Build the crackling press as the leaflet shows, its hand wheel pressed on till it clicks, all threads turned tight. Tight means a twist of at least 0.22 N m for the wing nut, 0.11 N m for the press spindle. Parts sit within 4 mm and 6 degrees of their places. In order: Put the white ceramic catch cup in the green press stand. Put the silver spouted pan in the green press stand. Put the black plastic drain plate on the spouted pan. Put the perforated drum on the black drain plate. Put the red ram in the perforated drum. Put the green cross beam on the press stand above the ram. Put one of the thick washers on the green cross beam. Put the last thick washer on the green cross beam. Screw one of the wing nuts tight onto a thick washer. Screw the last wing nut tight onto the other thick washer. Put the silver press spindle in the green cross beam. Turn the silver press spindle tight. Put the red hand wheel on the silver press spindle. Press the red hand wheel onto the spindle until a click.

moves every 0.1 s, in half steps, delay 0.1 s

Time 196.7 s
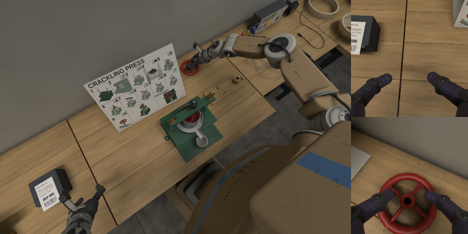C571 R524702407449581530552500586043t500469646i500529647e593614351 L425664234468587538577500564052t500535646i500466647e438590156

R506526492502500499500t500505500i500495500
R508532491t500505500i500495500
R507528494t500505500i500495500
R503520495t500504500i500495500
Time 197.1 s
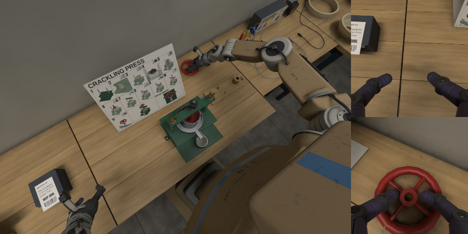C571 R525708406450581531552500586030t500476646i500523647e592619350 L425664234468587538577500564052t500535646i500466647e438590156

R501510496500500500500t500504500i500495500
Rt500504500i500495500
Rt500505500i500499499
Rt500504499i500491497
Rt500514494i500476490
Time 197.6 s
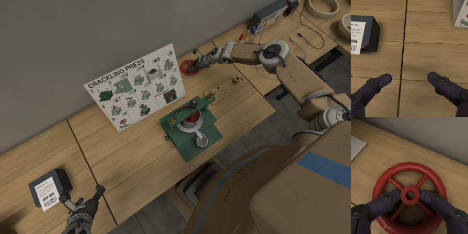C571 R525710406450581531552500586024t500480646i500521647e591620349 L425664234468587539577500564052t500535646i500466647e438590156

Rt500523489i500463481
R502494499t500525487i500461478
R502482499
R502468499t500525488i500462479
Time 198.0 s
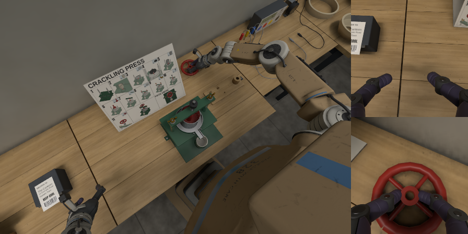C571 R525709406450581531552500586020t500482645i500519646e591619349 L425664234468587538577500564052t500535646i500466647e438590156

R503462497
R503462497
R503474497
hold
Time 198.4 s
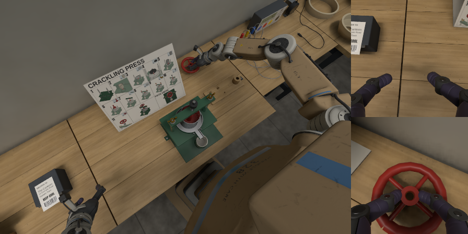C571 R525703406450581531552500586020t500482645i500519646e594614351 L425664234468587538577500564052t500535646i500466647e438590156

hold
hold
R502482487500502500500
R503464470500506500500
R507440446500510500500e538440509
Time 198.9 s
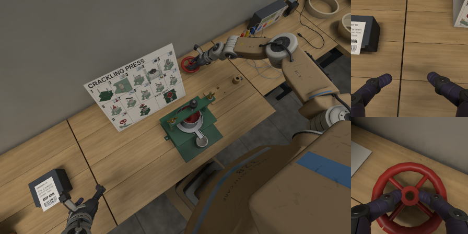C571 R525701405450581531553500585020t500482645i500519646e597611352 L425664234468587538577500564052t500535646i500466647e438590156

R509420426500512500500
R511406411500514500500
R509400405499516498500
R506398402499516498500
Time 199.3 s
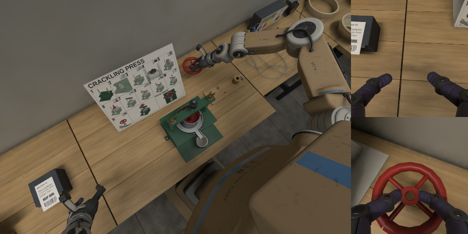C571 R527686390453581536560499580020t500482645i500519646e607597353 L425664234468587538577500564052t500535646i500466647e438590156

R502400401498514499500
R494400402498514499500
R489398399499516498500e448422480
R484398398499516498500e431412471
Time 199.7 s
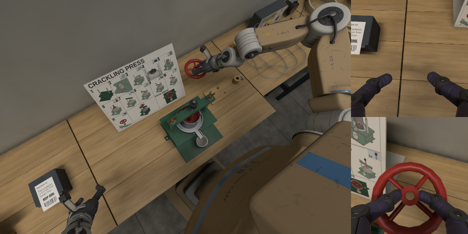C571 R526663367458581541569500572020t500482645i500519646e604583350 L425664234468587538577500564052t500535646i500466647e438590156

R482400399499516498500e423408458
R482398399499514498500e424398441
R482402399499514498500e428390421
R484406396498516499500e439386399
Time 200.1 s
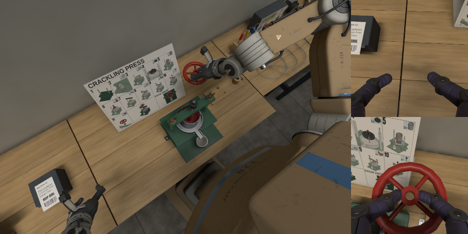C571 R523644348462581545576499565020t500482645i500519646e591563339 L425664234468587538577500564052t500535646i500466647e438590156

R484410390498516499500e446396389
R487426385499514498500e456412382
R488442383499510498500e459430383
R491472398499508498500e460460408
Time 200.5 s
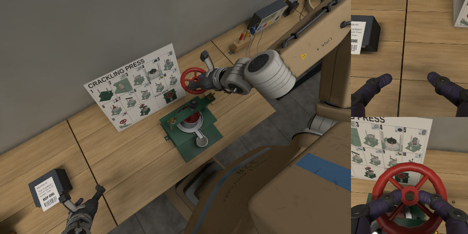C571 R519628325467581548582499558020t500482645i500519646e582544315 L425664234468587538577500564052t500535646i500466647e438590156

R496502424e458486437
R499524456
R501530483498502501500
R503522495
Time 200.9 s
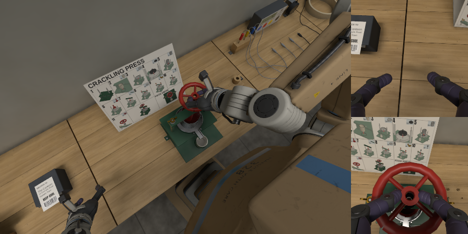C571 R518631315468581549583499556020t500482645i500519646e574543307 L425664234468587539577500564052t500535646i500466647e438590157

hold
hold
hold
hold
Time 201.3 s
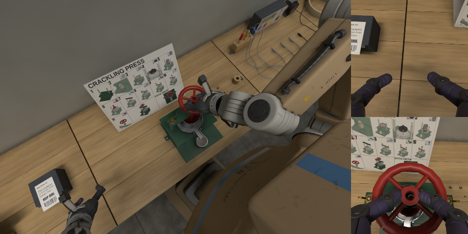C571 R518633314468581549583499555020t500482645i500519646e573543307 L425664234468587539577500564052t500535646i500466647e438590157

hold
R504498501
R505498503
hold
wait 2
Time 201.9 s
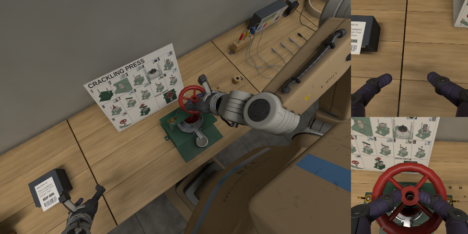C571 R518633315468581549583499556020t500482645i500519646e574543308 L425664234468587539577500564052t500535646i500466647e438590157

R506504498502500499500
R508510500
R508514500
R506512500
R504514499
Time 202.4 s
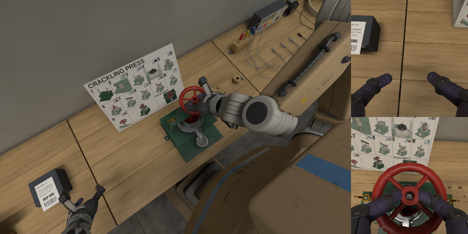C571 R519636315469581549583498556020t500482645i500519646e572545307 L425664234468587539577500564052t500535646i500466647e438590157

R504516499
R504514501
R504510501
R504510499
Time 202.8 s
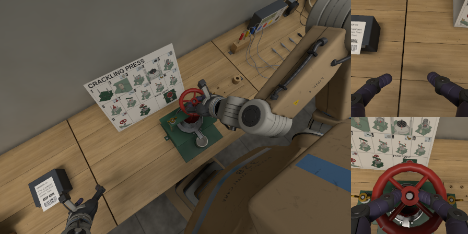C571 R519639315469581549583498556020t500482645i500519646e569546308 L425664234468587539577500564052t500535646i500466647e438590157

R504510499
hold
hold
R504502501t500519491i500470486
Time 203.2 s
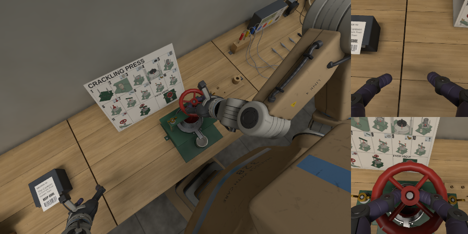C571 R519640314468581550583499556020t500482645i500519646e569547307 L425664234468587539577500564052t500535646i500466647e438590157

R504496499t500507498i500489497
Rt500499500i500501500
R504496499t500497500i500503500
R504490499t500496500i500505500
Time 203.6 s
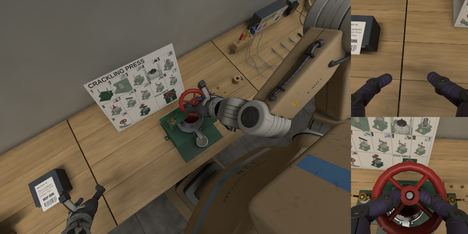C571 R519639314469581549583498555025t500479646i500521647e569546307 L425664234468587539577500564052t500535646i500466647e438590157

R504480499501498502500t500493500i500506500
R502476499499498502500t500495500
R504478501
Ri500501500
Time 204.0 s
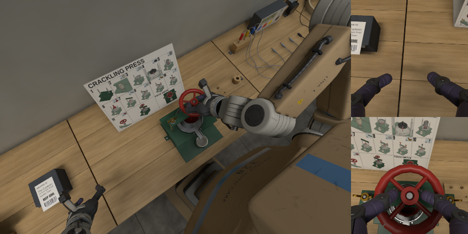C571 R519636314467581549583499556036t500473646i500526647e572545308 L425664234468587539577500564052t500535646i500466647e438590157

R502492499
hold
R504498499
Rt500504501i500495500
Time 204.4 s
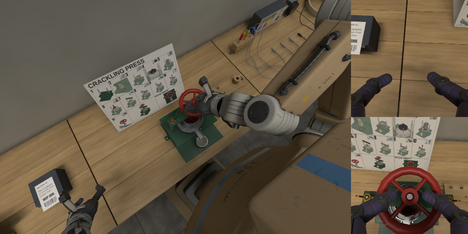C571 R519635314467581549583499556037t500473646i500527647e573544308 L425664234468587539577500564052t500535646i500466647e438590157

hold
Rt500504500i500495500
Rt500506500i500495500
Rt500506500i500495500
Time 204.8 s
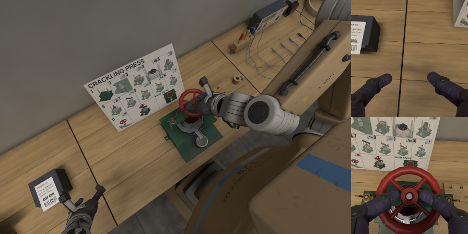C571 R519635314467581549583499556028t500477646i500522647e573544308 L425664234468587539577500564052t500535646i500466647e438590157

Rt500505500i500495500
Rt500506500i500495500
Rt500505500i500495500
Rt500505500i500495500
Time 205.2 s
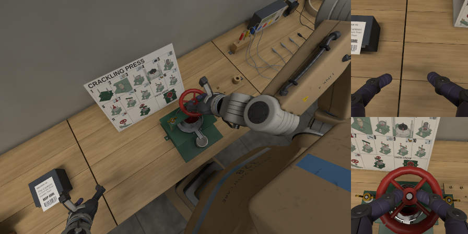C571 R519635314467581549583499556015t500485646i500516647e573544308 L425664234468587539577500564052t500535646i500466647e438590157

Rt500505500i500495500
Rt500505500i500495500
Rt500505500i500495500
Rt500505500i500495500
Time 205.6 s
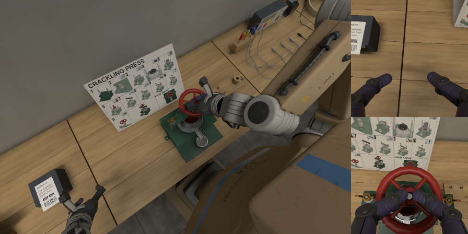C571 R519635314467581549583499556001t500492646i500510647e573544308 L425664234468587539577500564052t500535646i500466647e438590157

Ri500494500
Rt500503499i500495498
Rt500508496i500489495
R504498501t500505498i500494497
hold
R504500501i500494498
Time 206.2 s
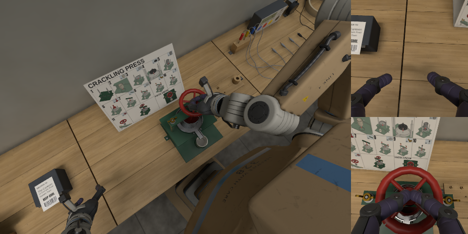C571 R519635314467581549583499556000t500494646i500507647e573544308 L425664234468587539577500564052t500535646i500466647e438590157

R504500501501500502500t500504498i500494498
hold
hold
Rt500503498i500495497
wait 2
R504502499i500495498
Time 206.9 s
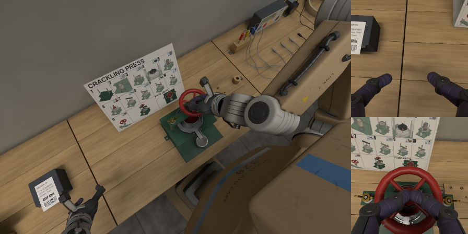C571 R519635315467581549583500556000t500494646i500507646e573544308 L425664234468587539577500564052t500535646i500466647e438590157

R504508499
R504510501
R504514501t500507497i500490496
R502518501t500511495i500484493
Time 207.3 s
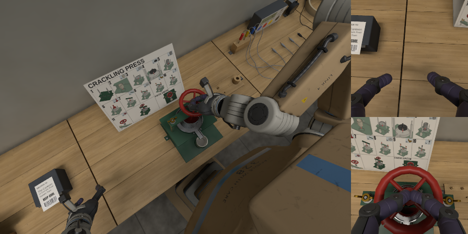C571 R520636315466580549583500556000t500494646i500506646e572545308 L425664234468587539577500564052t500535646i500466647e438590157

R502520499498500499500t500510495i500486494
R504524499t500506498i500492498
R504528501
hold
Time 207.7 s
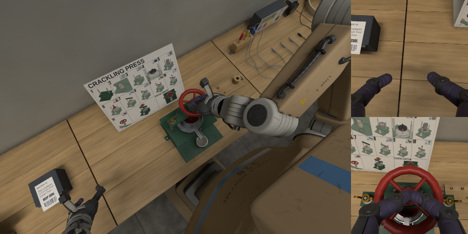C571 R519636315466580550583501556000t500495645i500506645e571545308 L425664234468587539577500564052t500535646i500466647e438590157

Rt500507498i500491497
Ri500490497
Rt500508497i500488496
Rt500508497
R504524501t500501499i500495498
R504520501t500488501i500509501
R504514501t500479501i500519501
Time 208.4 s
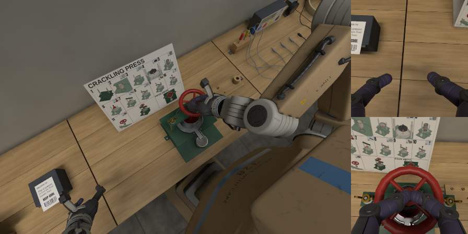C571 R519636315466580550583501556000t500495645i500507645e571545309 L425664234468587539577500564052t500535646i500466647e438590157

R504508499t500477502i500522502
R505500496t500474504i500526504
R502494493t500472505i500528506
R500492492t500473504i500513502
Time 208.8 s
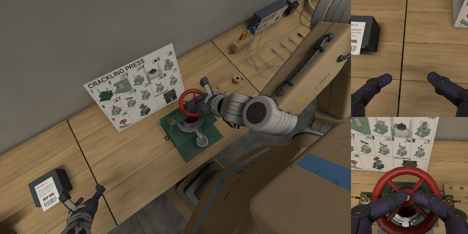C571 R520636316467581549583500556022t500486642i500525646e572545309 L425664235468587538577500563052t500535646i500466647e438590157

Rt500478503i500499500
R502500499t500502501i500494500e499498496
R504510501t500510500
R504514501t500511500i500497500
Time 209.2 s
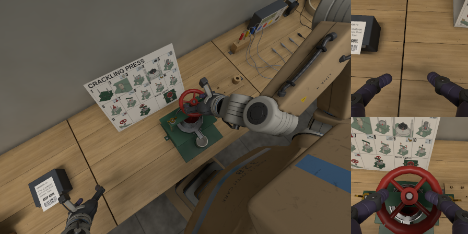C571 R519636315467581549583500556047t500464646i500529647e572545308 L425664234468587539577500564052t500535646i500466647e438590157

R504516499
hold
hold
hold
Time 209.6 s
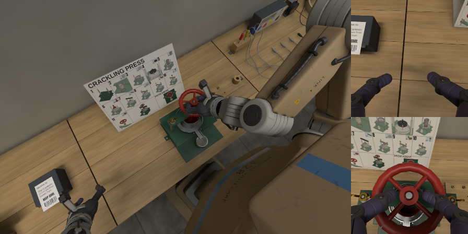C571 R519639315467581549583500556038t500473646i500527647e570546308 L425664234468587539577500564052t500535646i500466647e438590157

Rt500505500i500495500
hold
Rt500505500i500495500
Rt500505500i500495500
Rt500505500i500495500
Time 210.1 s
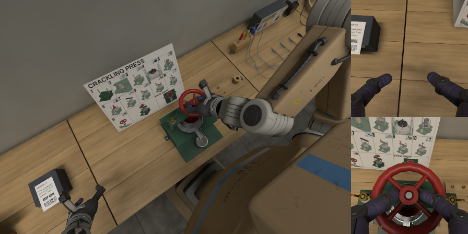C571 R519639314467581549583500556027t500478646i500521647e570546308 L425664234468587539577500564052t500535646i500466647e438590157

Rt500500499i500495500
Rt500503499i500496499
Rt500508497i500489496
Rt500514495i500483493
Rt500515494i500481492
Rt500515495
R504498501
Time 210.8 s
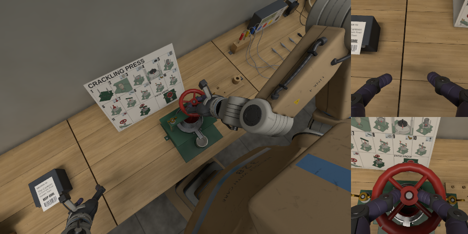C571 R519639315467581549583500556021t500480646i500518646e570546308 L425664234468587539577500564052t500535646i500466647e438590157

hold
Rt500514495
hold
hold
R504496501
R504494501
hold
R504494501
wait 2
R504498501t500507498i500491497
R504500501t500501500i500499500
Rt500498500i500502500
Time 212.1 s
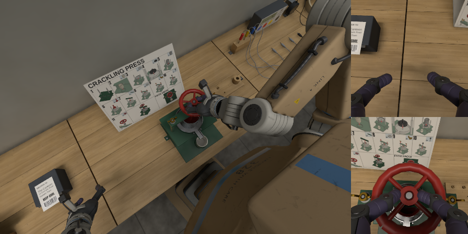C571 R519639315467581549583500556023t500479646i500519646e570546308 L425664234468587539577500564052t500535646i500466647e438590157

Rt500496500i500504500
Rt500493500i500508500
Rt500494499
Rt500497500
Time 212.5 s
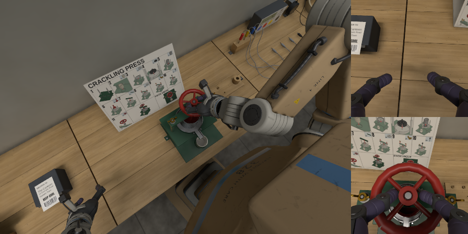C571 R520639315467581549583500556036t500472646i500525647e570546308 L425664234468587539577500563052t500535646i500466647e438590157

Ri500502500
Rt500501500
hold
R504488499t500490500i500511500
R504470499t500489500
R509458510
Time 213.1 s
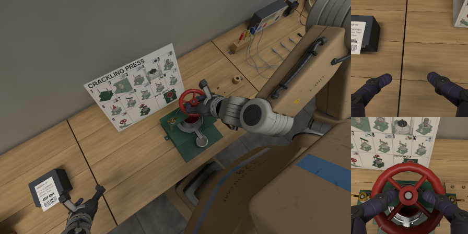C571 R520638315467581549583500556047t500467646i500531647e572545308 L425664234468587539577500564052t500535646i500466647e438590157

R521454529498498499500
R538464558493496498500
R557480587489494497500
R568502603488492495500e614536595
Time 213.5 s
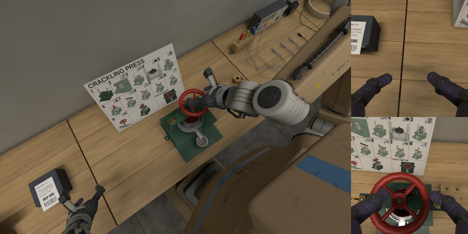C571 R524630322467583545582501558059t500461646i500537647e588545320 L425664234468587539577500563052t500535646i500466647e438590157

R574524607490490495500e612554590
R570544596491488492500e598566577
R572562587493486492500
R573576578498484494500
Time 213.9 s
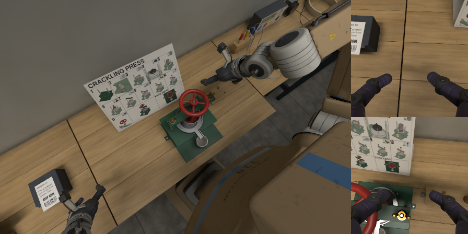C571 R538637343468588536577502564059t500461646i500538647e610558337 L425664234468587539577500563052t500535646i500466647e438591156

R579584575501484498500e598610554
R581584568504484499500e603618538
R577576556507484502500e607622516
R562568540507488504500e588604501
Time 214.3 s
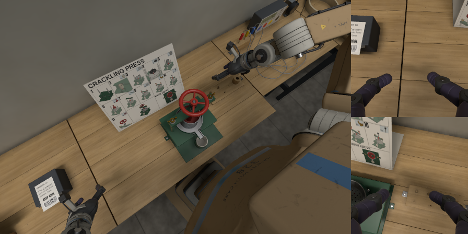C571 R555656359464588532568501573059t500461646i500538647e631581345 L425664234468587539577500563052t500535646i500466647e438590156

R536552523e549572498
R512530507502498501500
R502512499
hold
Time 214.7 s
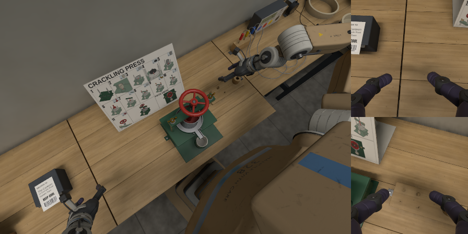C571 R560664363462587533566500575059t500461646i500538647e638591344 L425664234468587538577500564052t500535646i500466647e438590156

hold
hold
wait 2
R499496496
hold
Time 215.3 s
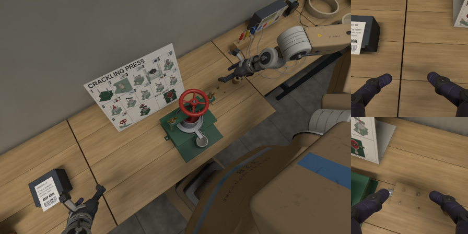C571 R560664362462587533566500575059t500461646i500538647e638591344 L425664234468587538577500564052t500535646i500466647e438590156

hold
hold
hold
hold
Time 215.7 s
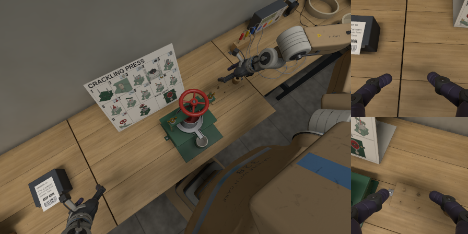C571 R560664362462587533566500575059t500461646i500538647e638591344 L425664234468587538577500564052t500535646i500466647e438590156

hold
hold
hold
hold
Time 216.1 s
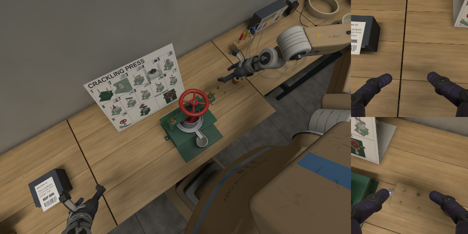C571 R560664362462587533566500575059t500461646i500538647e638591344 L425664234468587538577500564052t500535646i500466647e438590156

hold
